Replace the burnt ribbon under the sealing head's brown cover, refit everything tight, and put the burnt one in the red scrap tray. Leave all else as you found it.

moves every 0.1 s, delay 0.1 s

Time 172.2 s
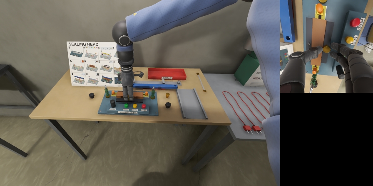C544 R486629378500600500495500400024t500476677i515523678m485522678e584500361 E496543

R501499498500547500500
R500499498500546499500e503509503
R500499498500547499500
R499498498500549500500e505512504
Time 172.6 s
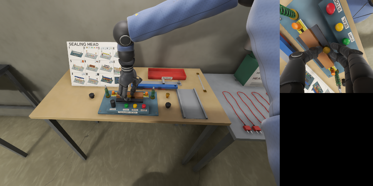C544 R486629378500600500432500427024t500476677i515523678m485522678e586502362 E496543

R500499498500550500500
R500499498500550500500e505513504
R499499498500550500500
R499499497500549500500
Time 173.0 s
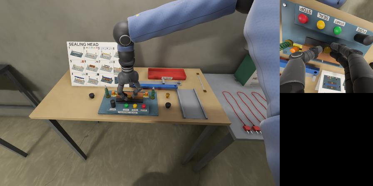C544 R487629377500600500400500490024t500476677i515523678m485522678e588507364 E496543

R499500497500549500500e503513503
R498499498500550500500
R498498498500547500500e499500500
R498499498500539500500e494484496
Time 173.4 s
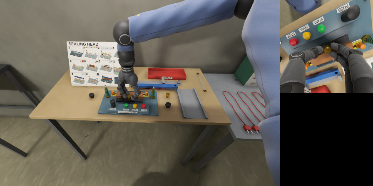C544 R486629377500600500419500559024t500476677i515523678m485522678e589512365 E496543

R498499498500529500500e494482495
R499498498500520500500
R500499499500512500500
R500499499500505500500
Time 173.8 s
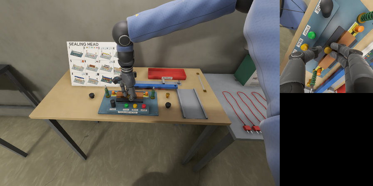C544 R486629377500600500453500588024t500476677i515523678m485523678e587507364 E496543

hold
hold
R499499499500499500500t500505500i500494500m500494500
R499499499500498500500
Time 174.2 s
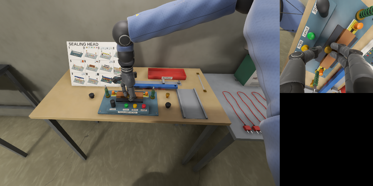C544 R486629376500600500457500590024t500476677i515522678m485522678e587507364 E496543

R500499499500496500500t500505500i500494500m500499500
R500499499500492500500t500505500i500499500m500501499
R500499498500484500500t500505500
R500499499500475500500t500502499i500495499m500495499e497494498
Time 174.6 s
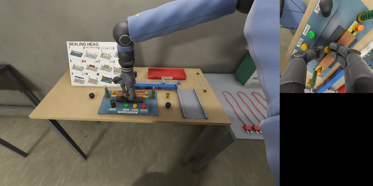C544 R486629377500600500449500586016t500482677i515519679m485521678e588507364 E496543

R500499500500464499500t500505497i500491497m500490498
R499499500500455500500t500509496i500488496m500487497
R499499500500452500500t500511495e497490497
R500499500500451500500
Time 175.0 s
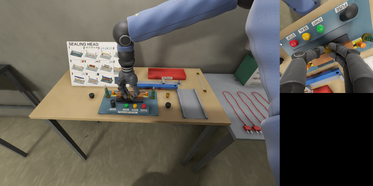C544 R487629377500600500412500547012t500483676i515516678m485518678e586504362 E496543

R499499499500451500500i500492497m500491497e495488496
R499499500500450500500
R498499499500450500500e494489496
R498499499500451500500
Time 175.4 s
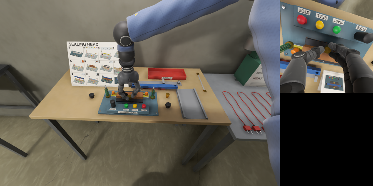C544 R487629378500600500403500477012t500482676i515515678m485518678e584498361 E496543

R497499499500451500500e493488496
R497499499500450500500
R497499499500448500500e492487495
R497499498500448500500
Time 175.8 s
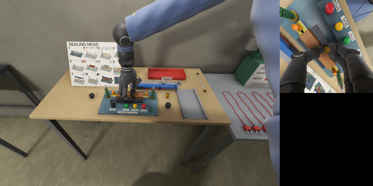C544 R486629378500600500442500418012t500482676i515515678m485517678e581493359 E496543

R497499498500448500500e491487494
R497499498500448501500
R496499497500449501500e491487494
R496499496500449500500e488486494
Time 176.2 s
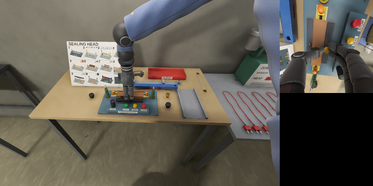C544 R486629378500600500514500401012t500481676i515515678m485517678e577486356 E496543

R496499496500448500500e487487494
R496499495500448500500e489488494
R497499495500448500500e489488494
R497499495500448500500e489488493
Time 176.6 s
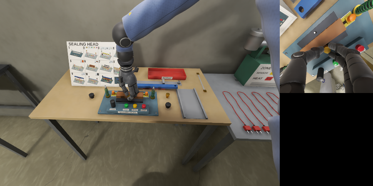C544 R485629378500600500578500437012t500482676i515515678m485517678e572480352 E496543

R498499494499448500500e488488493
R498499494499448500500e488488493
R499500494500448500500e488488493
R499500494500449501500e488488492
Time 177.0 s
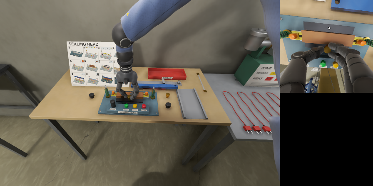C544 R485629378500600500600500507012t500482676i515515678m485517678e567474349 E496543

R500499494499449500500e487489492
R501500494499448500500e487490492
R501500495500448500500e487489492
R501500495500451500500e493495496
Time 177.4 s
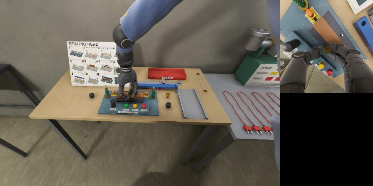C544 R485628377500600500568500573012t500483676i515516678m485518678e561468344 E496543

R501500496499459500500e510510508
R501500496499469500500e520519514
R501500497499479500500e514514511
R501500497500487500500
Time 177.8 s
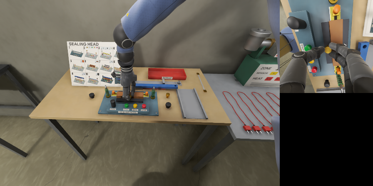C544 R485628377500600500520500598012t500484676i515517678m485519678e563469345 E496543

hold
hold
R499499499500500500500
hold
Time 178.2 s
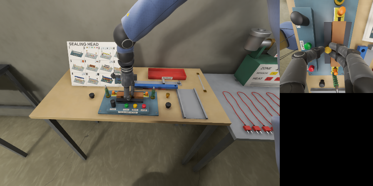C544 R486629377500600501512499599012t500484676i515517678m485519678e564469346 E496543

hold
hold
R499499499500500500500
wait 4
R500499498499502500500t500506498i500495498m500494498
R500500497499506499500t500501500i500499500m500499500
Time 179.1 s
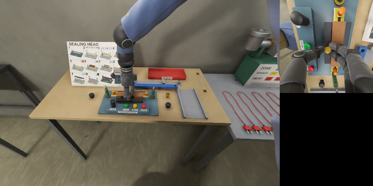C544 R485629377500600501511499599012t500484676i515517678m485519678e564469346 E496543

R500500497499513499500t500499500i500501500m500501500
R499500497500522500500t500497500i500502500m500502500e514518512
R499500498500534500500t500496500i500503500m500503500e523527518
R500500499500544500500t500496500i500503500m500503500
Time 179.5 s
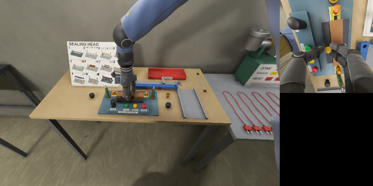C544 R486628377500600500529500596016t500482676i515519679m485522679e567472348 E496543

R499500500500550500500i500502500
R498499499500552500500i500501499m500500499
R498499500500552499500e509517510
R498499500500552499500m500499500
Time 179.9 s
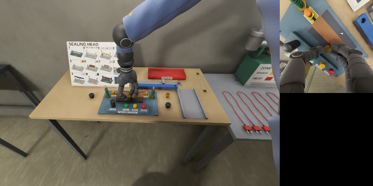C544 R485629377500600500583500555023t500478676i515523679m485524679e574481353 E496543

R498500500500553500500e508517508
R499499501500552500500
R500499501500551500500
R499499501500550500500t500499500e508514507
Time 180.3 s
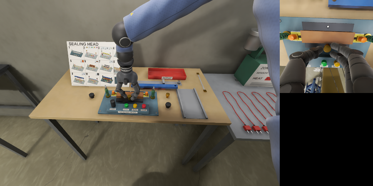C544 R485629377500600500598500482023t500478676i515523678m485523679e577487356 E496543

R499499500500550500500
R500499500500550499500t500499500
R500499499500550499500t500499500
R501499499500550500500e507515506
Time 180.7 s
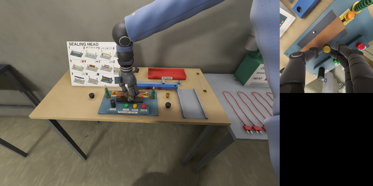C544 R485629378500600500562500421023t500477676i515523678m485523679e581493359 E496543

R500499500500550500500
R500499499500550500500
R500499499500550499500e506515505
R501499499500548499500e502504501
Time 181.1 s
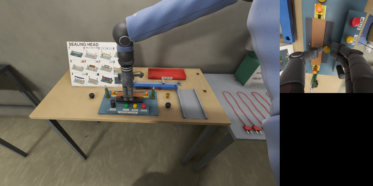C544 R486629378500600500493500400024t500477676i515523678m485523679e584500361 E496543

R500499498500546500500e502501500
R500498498500546500500
R500499498500548500500
R500500498500549500500e506515505
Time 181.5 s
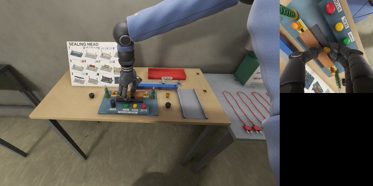C544 R486629378500600500431500427024t500477676i515523678m485523679e586501362 E496543

R500499498500550500500
R500499497500550500500e504514504
R499499497500550500500
R499498498500550500500e503512503
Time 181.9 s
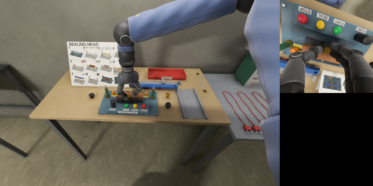C544 R487629377500600500400500491024t500477676i515523678m485523679e588507364 E496543

R499499498499550500500t500499500
R498499498499549500500e502513504
R498499498500545500500e498499500
R498499498500538499500e493481495
